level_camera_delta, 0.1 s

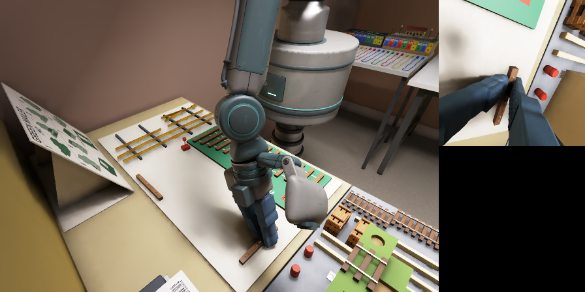R 88 426 265, 25 91 -33, 62 -41 -67, 8. Base. Camera 1126, -1 60 80, 100 2 0

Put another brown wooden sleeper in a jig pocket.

R501477505500500500498 B500500500
